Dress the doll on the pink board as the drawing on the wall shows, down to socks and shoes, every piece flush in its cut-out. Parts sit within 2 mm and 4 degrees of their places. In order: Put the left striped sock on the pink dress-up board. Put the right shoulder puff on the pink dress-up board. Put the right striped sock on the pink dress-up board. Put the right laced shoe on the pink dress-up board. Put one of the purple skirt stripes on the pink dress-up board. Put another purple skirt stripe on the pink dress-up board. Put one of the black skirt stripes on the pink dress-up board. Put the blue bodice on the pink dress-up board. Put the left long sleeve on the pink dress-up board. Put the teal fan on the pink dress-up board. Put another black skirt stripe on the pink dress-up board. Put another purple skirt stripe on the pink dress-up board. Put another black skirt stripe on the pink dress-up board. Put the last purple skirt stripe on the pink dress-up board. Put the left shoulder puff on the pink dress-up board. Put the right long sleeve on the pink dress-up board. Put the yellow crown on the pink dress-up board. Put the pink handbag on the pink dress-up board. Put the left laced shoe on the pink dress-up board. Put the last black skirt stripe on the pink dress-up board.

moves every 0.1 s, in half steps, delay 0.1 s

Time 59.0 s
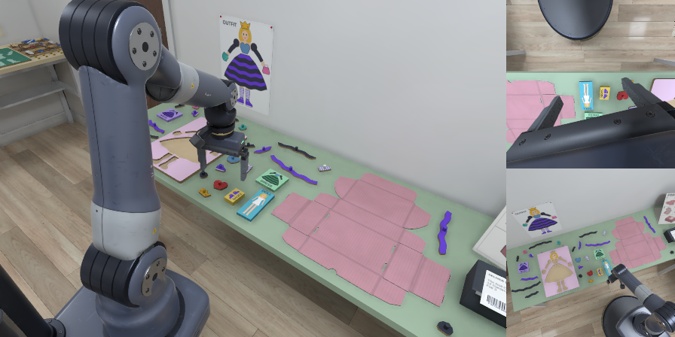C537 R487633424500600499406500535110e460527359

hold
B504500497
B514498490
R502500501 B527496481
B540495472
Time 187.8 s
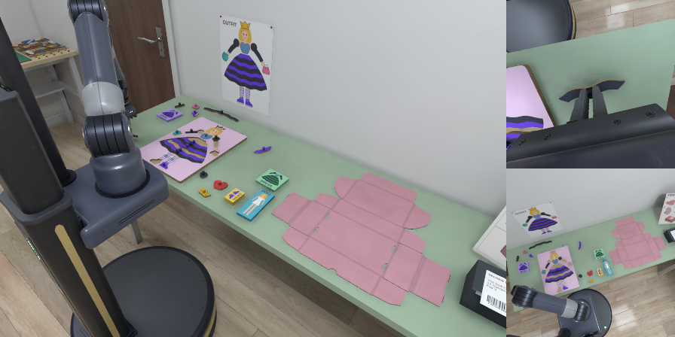C537 R375676548500600499415500552010e389546502

R593478492
R603490491500504500500
R606496491501504498500
R605498492501504498500
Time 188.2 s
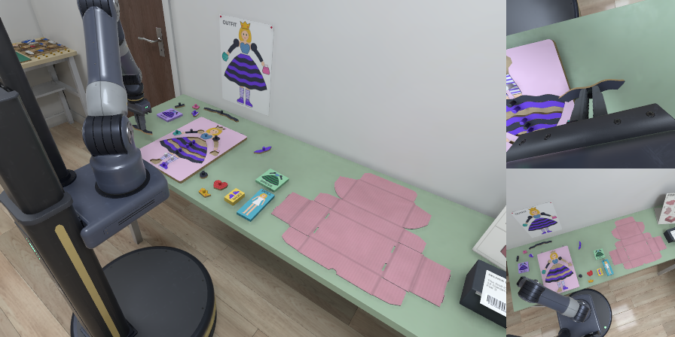C537 R395672546499600499416500555010e401542499

R605500492499504497500
R606500491498504499500
R604500490500506500500
R604498490
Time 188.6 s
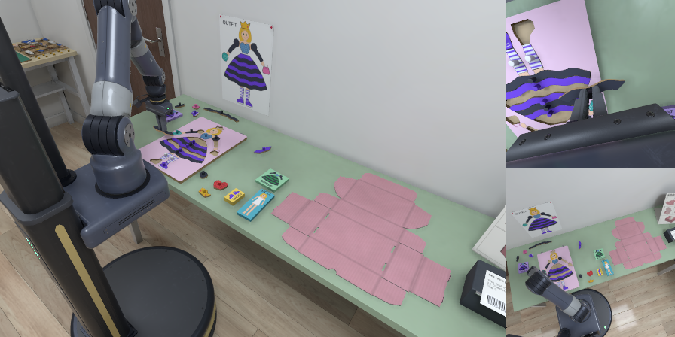C537 R418672544499600499418500557010e414542498

R601500492501504498500
R593504492499504497500
R581510492499504497500
R565518494
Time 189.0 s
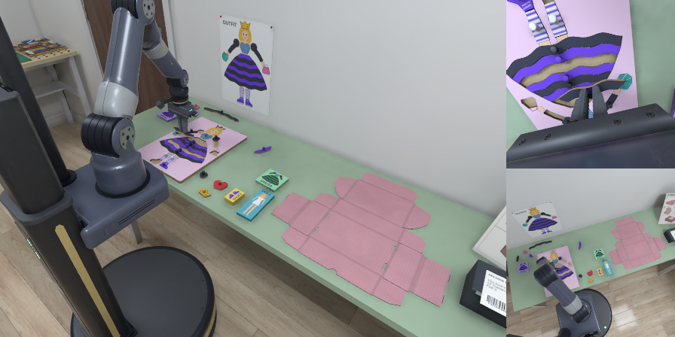C537 R438673542500600499420500560010e425544498

R549528495500502500500
R527532497
R508532498
R500520500
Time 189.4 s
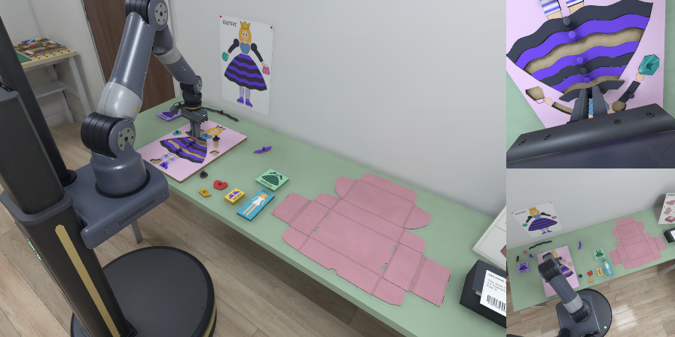C537 R447679541499600499420500561010e430549502

hold
hold
hold
R499498497
R499500494
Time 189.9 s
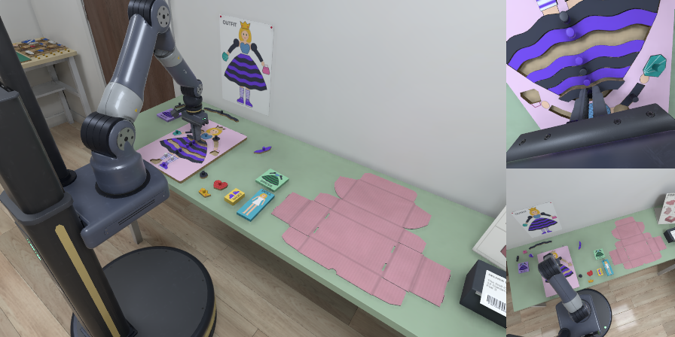C537 R447681541500600499421500561010e430549502

hold
R499502497
R501506498
R500508500
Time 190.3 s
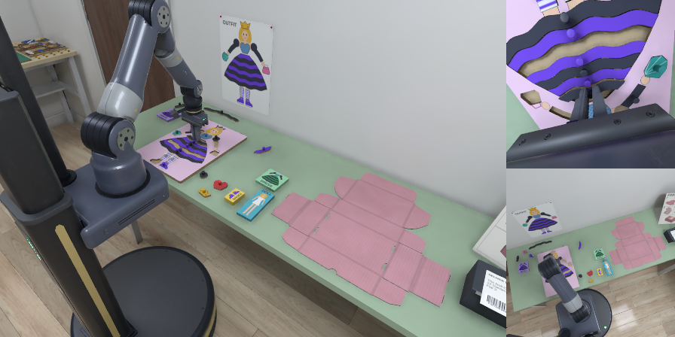C537 R447682541500600499421500561010e430550503

R501508498
R499508497
hold
hold
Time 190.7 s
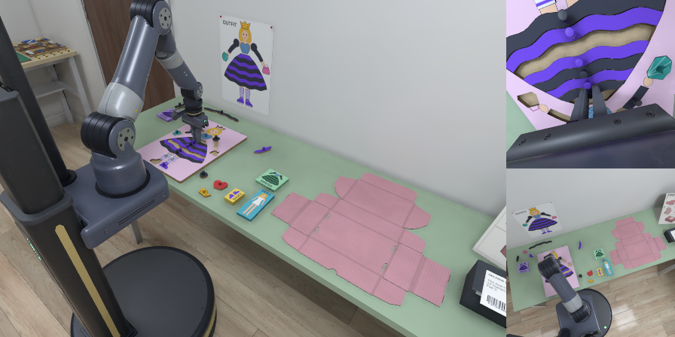C537 R447684541500600499421500561010e431551504

R500500500
hold
R501498498
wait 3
R499500497500500500514
hold
hold
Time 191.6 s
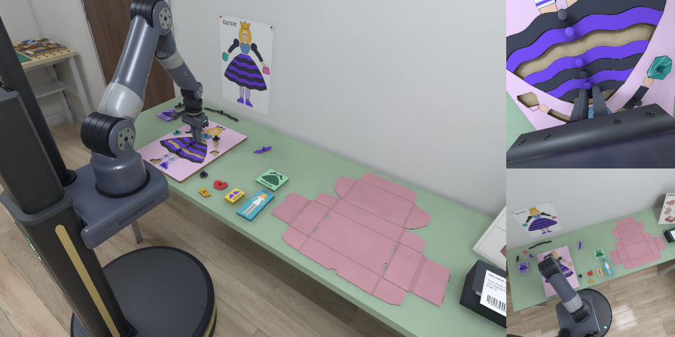C537 R447684541500600499421500561020e431551504

hold
hold
hold
R503476499500502500500
R511454498500508500500
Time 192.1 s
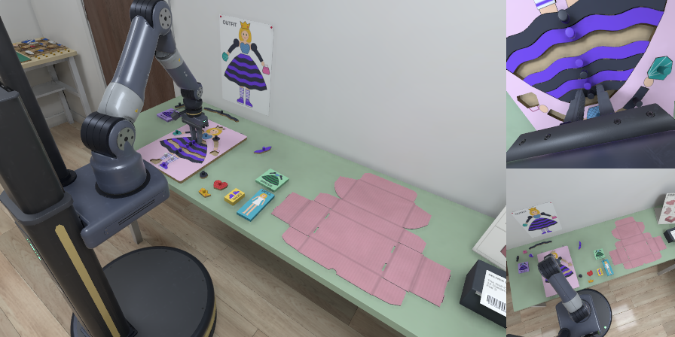C537 R447682541500600499421501561024e430550503

R535450492500526500500
R560460488500546500500
R578474486500560500500
R588484485500568500500
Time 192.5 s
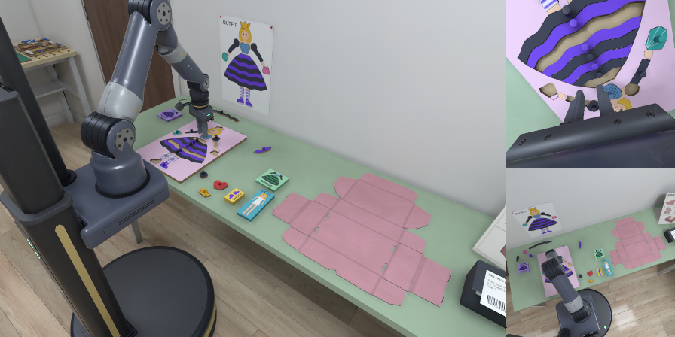C537 R459673539499600499443501582024e435546496

R593494484500572500500
R592498483500572500500
R595498483500574500500
R592498483500572500500
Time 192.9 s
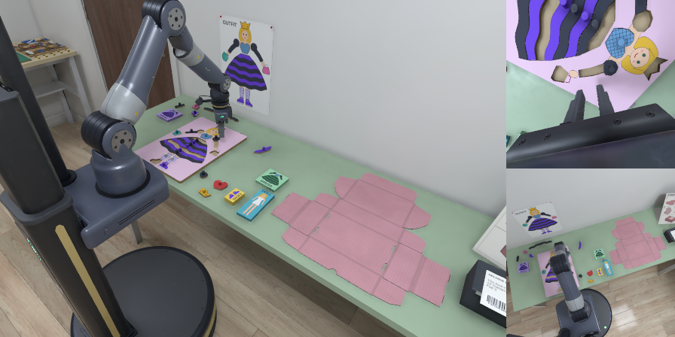C537 R479672536498600499496501600024e445549493

R593500484498572499500
R593500484499572497500
R591498485501572498500
R589498484501570498500
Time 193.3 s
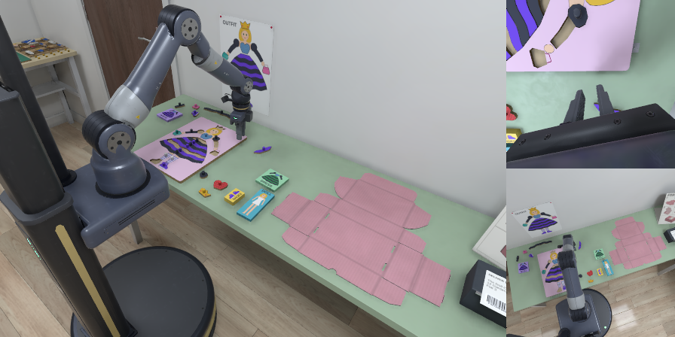C537 R500672532499600500549501587024e456555491

R583504485498566499500
R578510486499560497500
R560518490501546498500
R542524492501534498500
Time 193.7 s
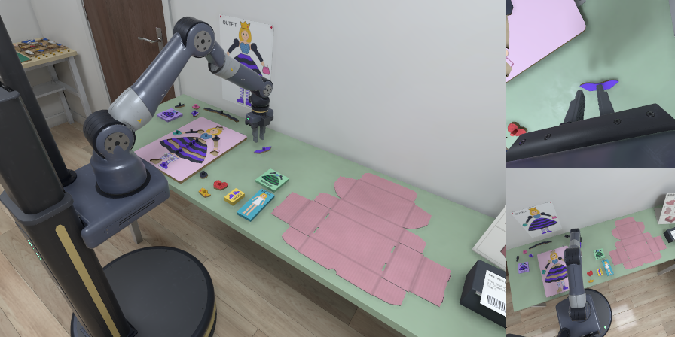C537 R516675529499600499582501558024e465563490

R521518495501518498500
hold
hold
hold
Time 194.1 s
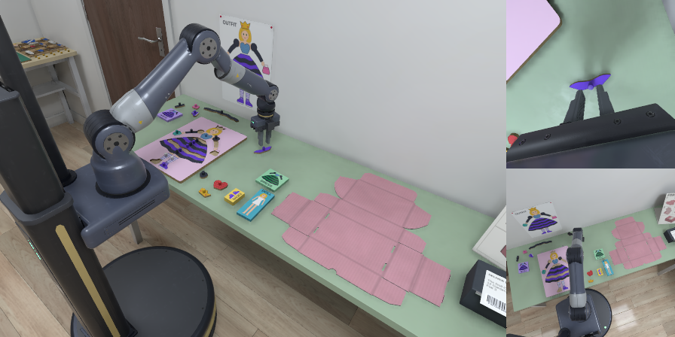C537 R519678529500600500586500551024e466565490

R500498500
hold
R498506499
R498518499
R497528501
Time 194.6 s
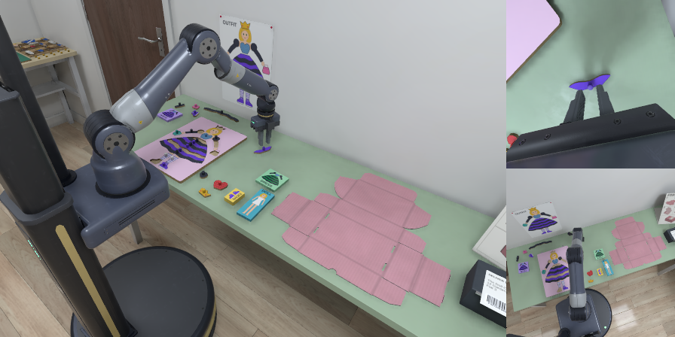C537 R519679529500600500586500551024e467566490

R500528500
R500522500500500500500
R498514499
R498506499
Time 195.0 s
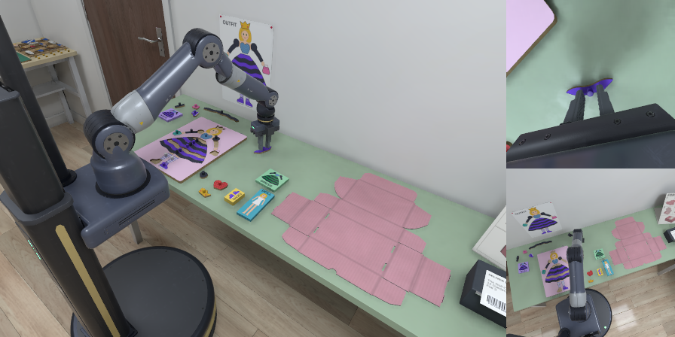C537 R519684529499600500586501551024e469570492

hold
hold
R498498499500500500476
hold
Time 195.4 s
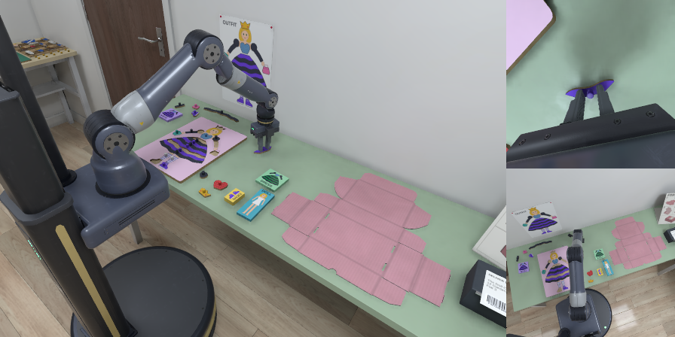C537 R519685529499600500586501551024e469570492

hold
hold
hold
hold
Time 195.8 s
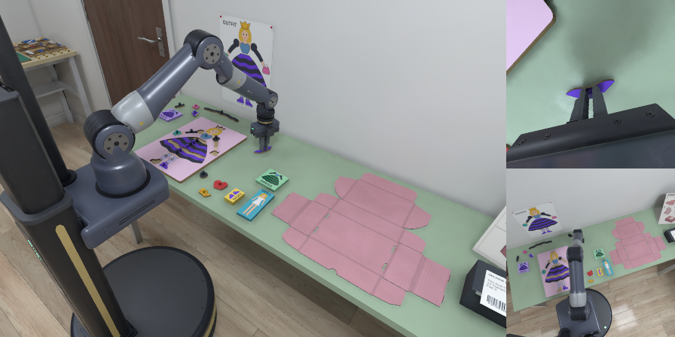C537 R519685529499600500586501551010e469570492

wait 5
R498498499
hold
hold
R498476499
R494454498500496500500
R473446503500480500500
R449452511500460500500
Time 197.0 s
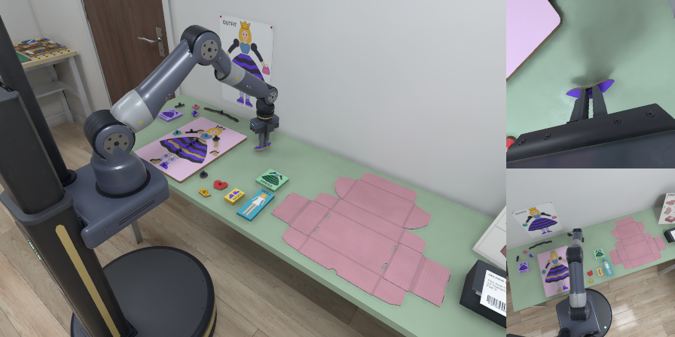C537 R517677530499600500582501557010e465564490

R429466514500444500500
R417480515500434500500
R410490518500428500500
R410496518499428502500
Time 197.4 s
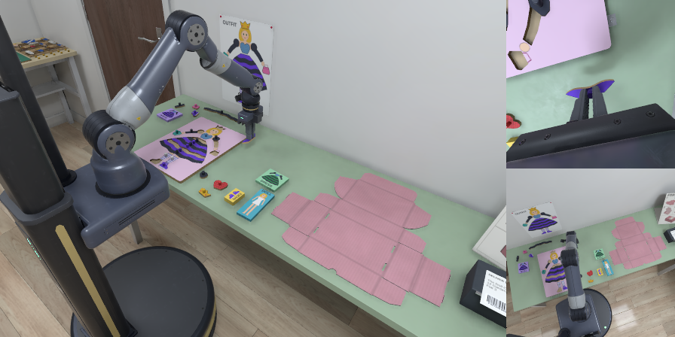C537 R500672534500600500547500588010e455555492

R410498518499428502500
R410498518500428500500
R410498518500428500500
R411500516499428502500
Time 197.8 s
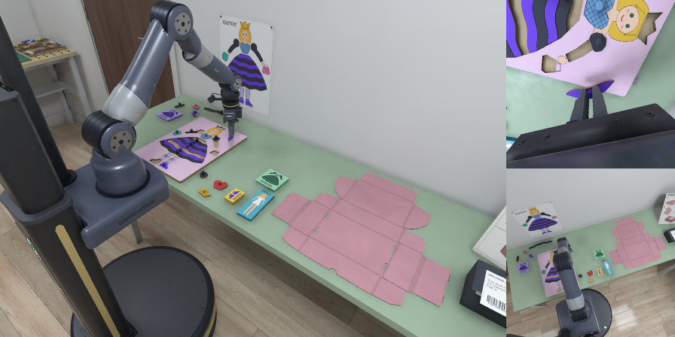C537 R480672538500600499494501600010e445550495

R413500517499428502500
R413500517502430501500
R415502517502432501500
R419506515499434502500
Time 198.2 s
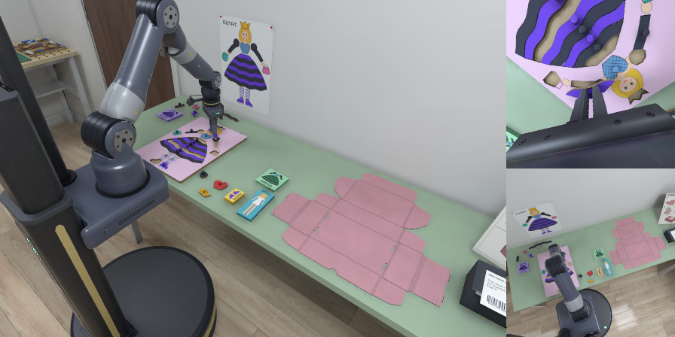C537 R461673542500600499444501583010e435547497

R432516514499446502500
R447526510502458501500
R471534504502478501500
R491534499
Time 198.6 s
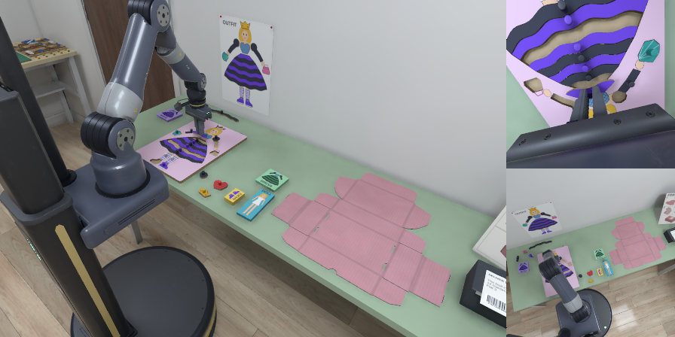C537 R450678545500600499421501561010e431549502

R501522498500500500500
hold
hold
hold
hold
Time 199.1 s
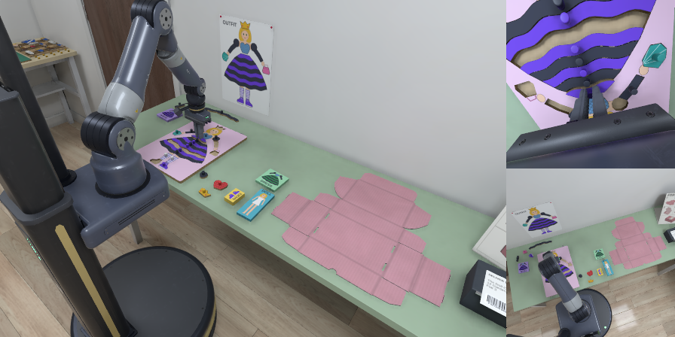C537 R450681545500600499421501561010e431551504

hold
R501498498
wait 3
R501500498
R501502498
R499504497
R499506497
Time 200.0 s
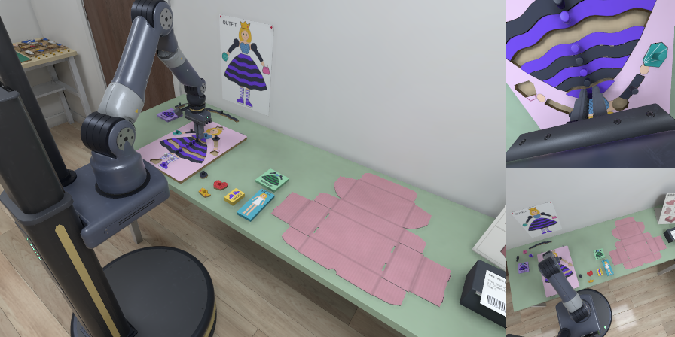C537 R450682545500600499421501561010e432551504

R499508497
R501508498
R501508498
hold
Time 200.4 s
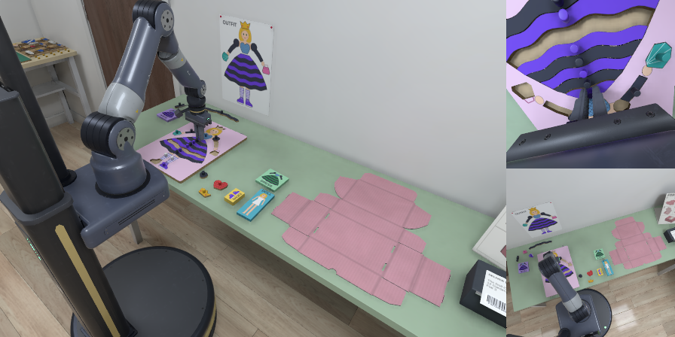C537 R450684545500600499421501561010e432553505

hold
R498500499500500500514
hold
hold
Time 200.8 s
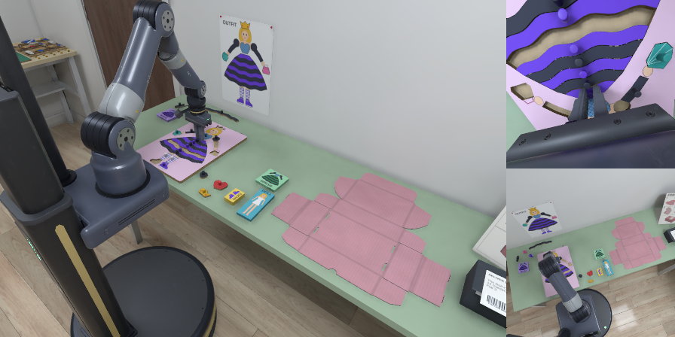C537 R450684545500600498421501561021e432553505

R501498498
hold
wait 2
R499478497
R499454497
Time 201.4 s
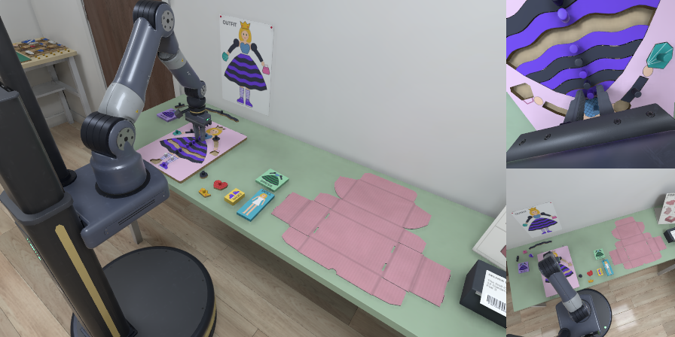C537 R450683545500600498421501561024e432552504

R499434497
R499428497
R499452497
hold
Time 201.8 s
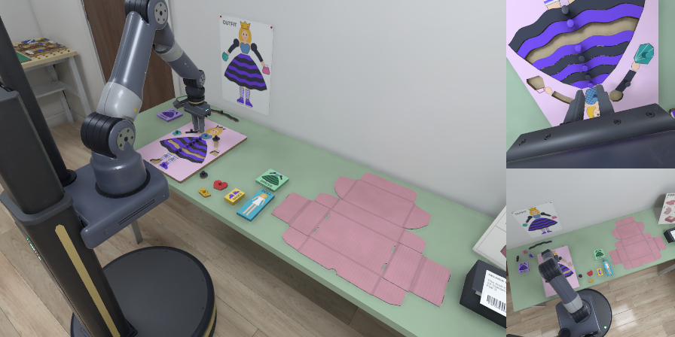C537 R450670545500600499421501561024e428544497

hold
R501500498
hold
B500507500
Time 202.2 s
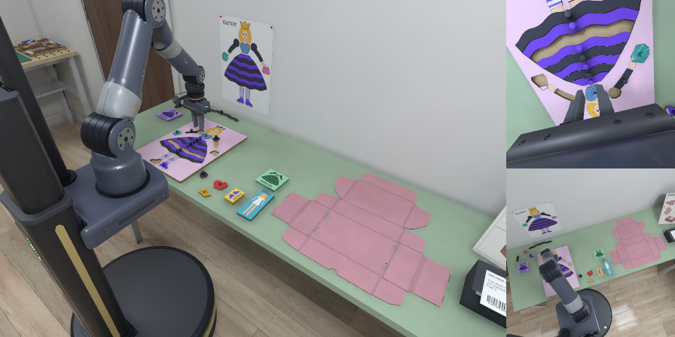C537 R450669545500600499421501561024e429544497

B499518500
B498531501
R496498499500500500500 B498542501
B498552501
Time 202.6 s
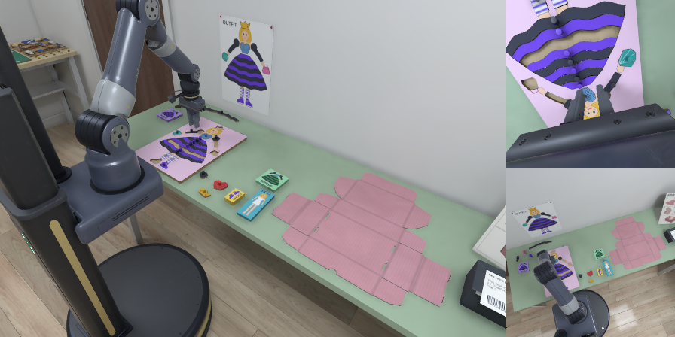C537 R440669552499600499421500561024e418544504

B498559502
B497562502
R500500500 B497563502
B497561501
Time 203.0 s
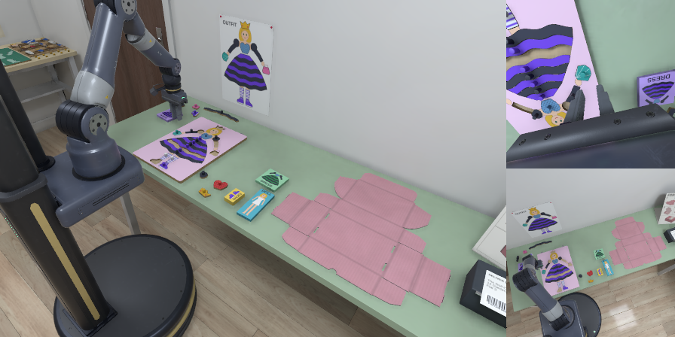C537 R417669568500600499420501560024e396544520

B498557501
B498551501
B498541501
B498530501
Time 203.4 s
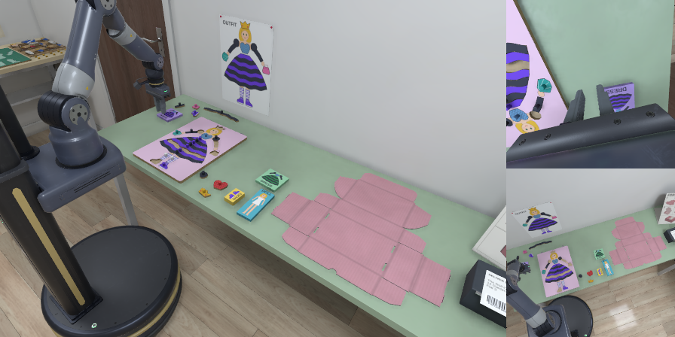C537 R399669581500600498420501560024e378544533

B499517501
hold
hold
hold
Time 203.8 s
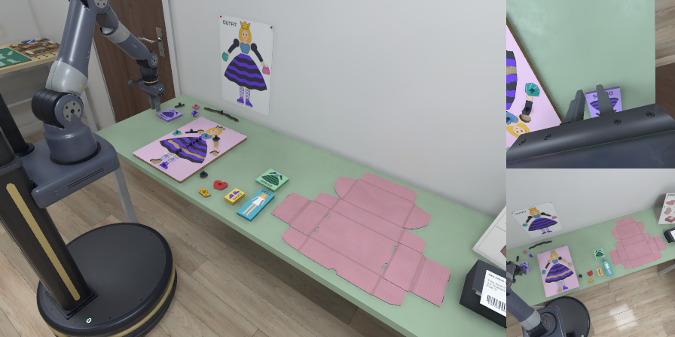C537 R396669583500600499420501560024e375544535

hold
hold
hold
R514498480
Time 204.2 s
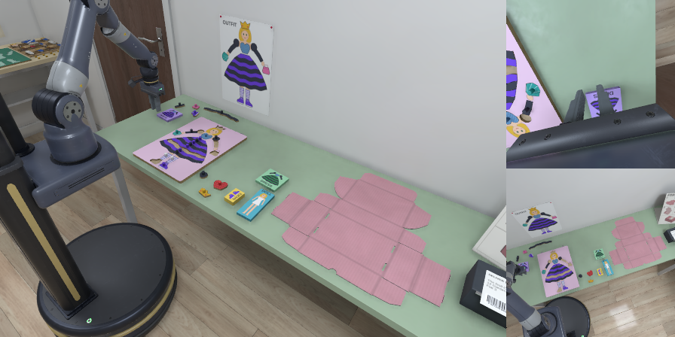C537 R395669583500600499420501560024e374544535

R527498461500502500500
R537500443
R544500436500502500500
R551498426500504500500
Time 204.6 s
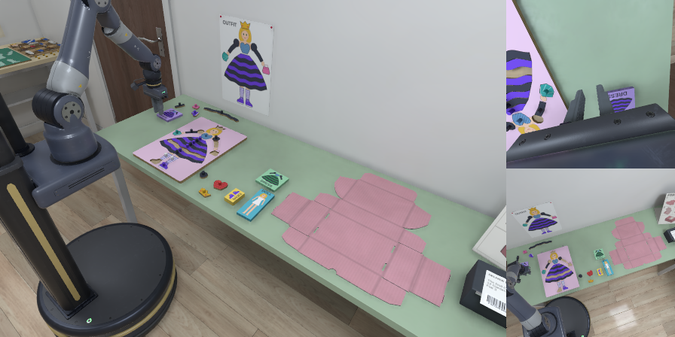C537 R403669572499600499421500561024e379542530

R557498418501504498500
R560498413501504498500
R559500414498504499500
R560500413498504499500
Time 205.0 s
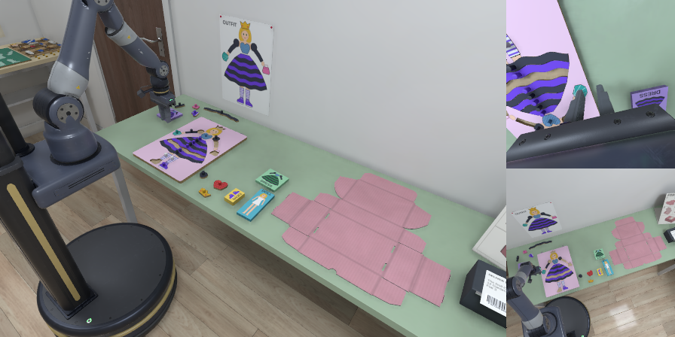C537 R415669554500600499423500564024e385539520

R560498413498504499500
R560498413500504500500
R559500412500504500500
R561500411498504499500
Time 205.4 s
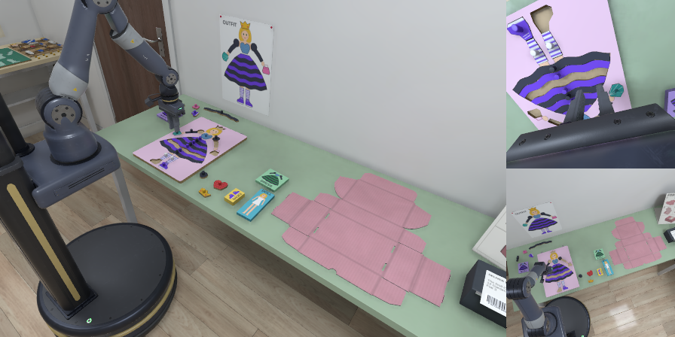C537 R428669535499600500425500566024e392538510

R560498413498504499500
R560498413498504499500
R560498413498504499500
R559500414498504499500
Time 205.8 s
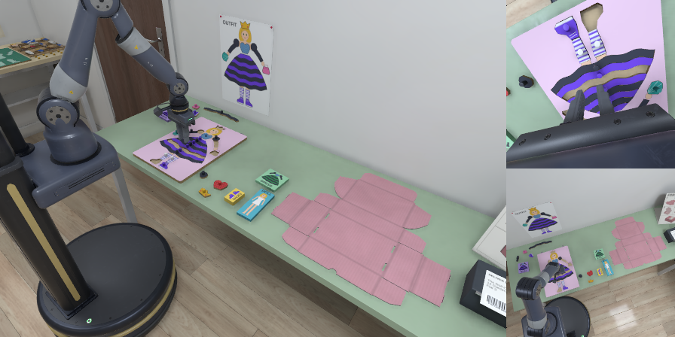C537 R441669516499600499427500568024e399539500

R560500413
R558504416498504499500
R556506419
R549514429500502500500
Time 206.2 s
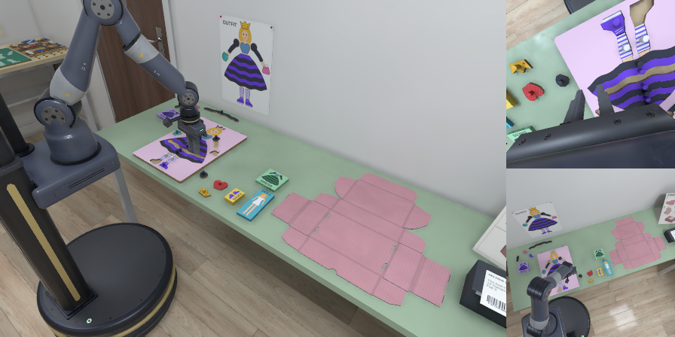C537 R454670497499600499429500570024e406542490

R542522439500502500500
R531532456498504499500
R520534470
R509522487
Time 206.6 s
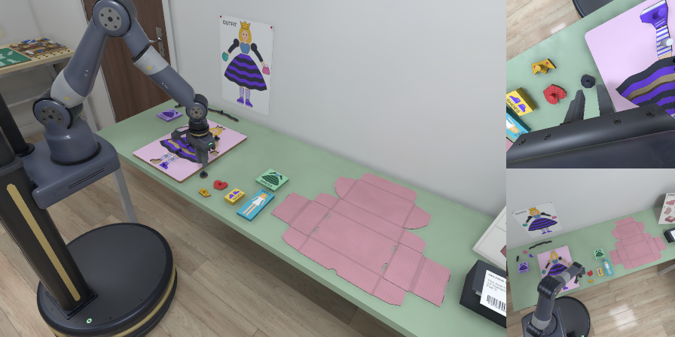C537 R461676487499600499430500571024e414548485

hold
hold
R498498499
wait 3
R499500502
hold
hold
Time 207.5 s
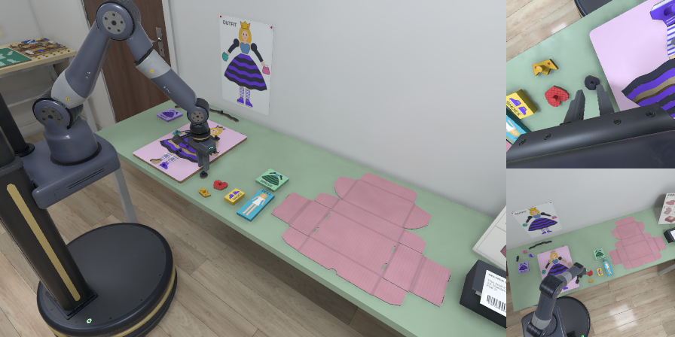C537 R461677486499600499430501571024e414548485

hold
R493512500
R491526499502500501500
R493530500
R497526501
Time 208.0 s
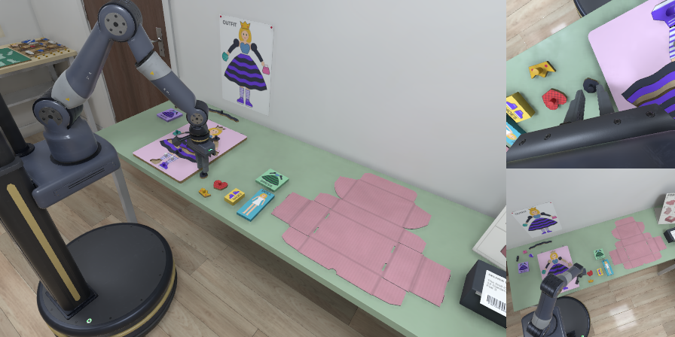C537 R460681486499600499430500571024e417551485

R500520500
R500510500
hold
hold
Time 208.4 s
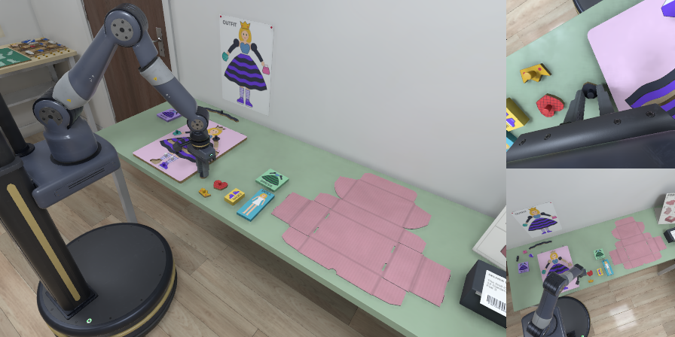C537 R460685486499600499430500571024e419552485

R498500499500500500476
hold
hold
R500498500
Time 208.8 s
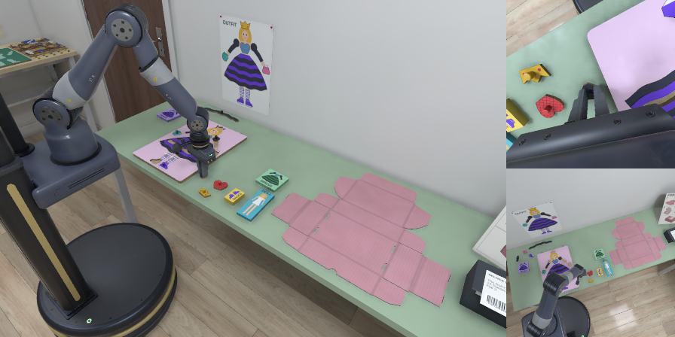C537 R460685486499600499430500571011e419553485

hold
hold
R499476502
R497456508
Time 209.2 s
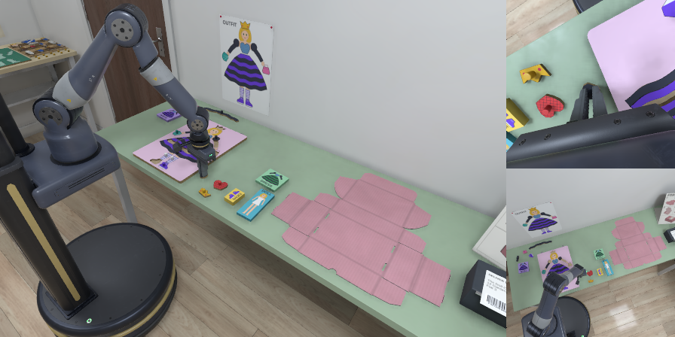C537 R460683486499600499430500571010e417551485

R492448529500498500500
R489454551500496500500
R487466576500496500500
R482476592500496500500
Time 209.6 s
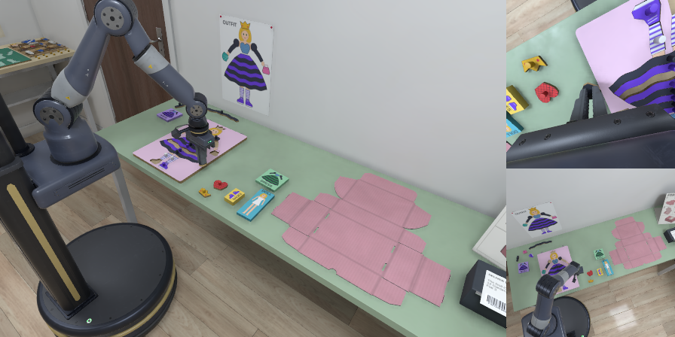C537 R458673497499600499429500570010e411545490

R482488600500494500500
R481496601501494498500
R481500601503494499500
R483498602502494501500
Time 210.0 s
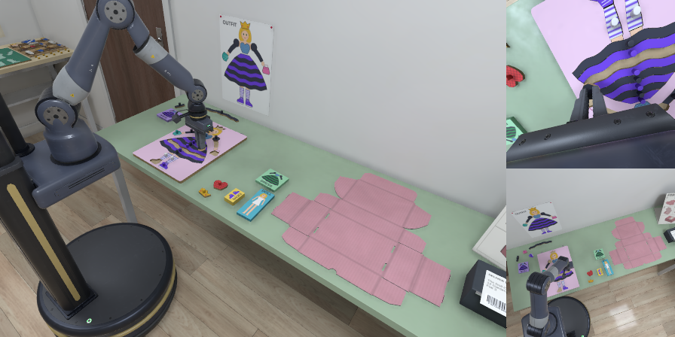C537 R455672519500600499426501567010e407545502

R482498604502494501500
R481500601500496500500
R482500600500496500500
R482500600502494501500
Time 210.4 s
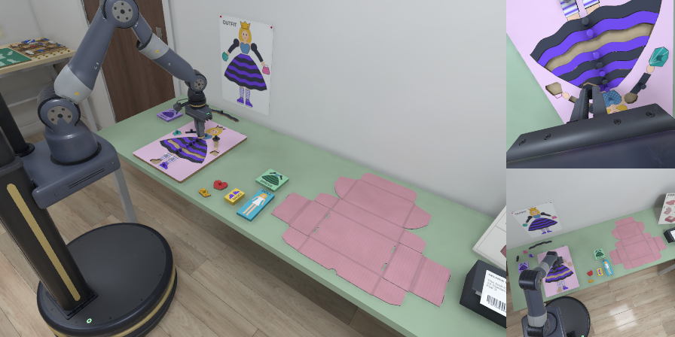C537 R451672541500600498423501564010e405548514

R483502591503494499500
R486506580501496498500
R488516562500496500500
R491526548
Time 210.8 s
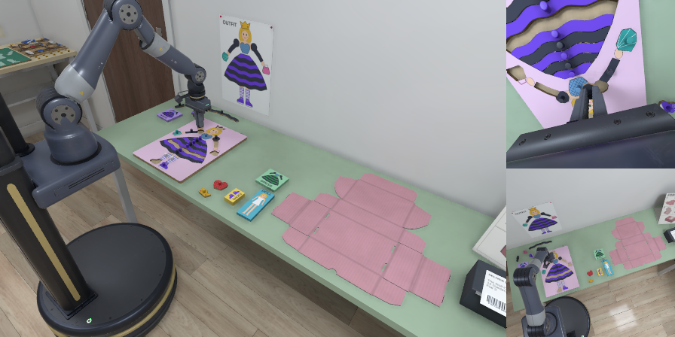C537 R448674559500600498421501561010e404553524

R495532525
R497532508
R501520498
hold
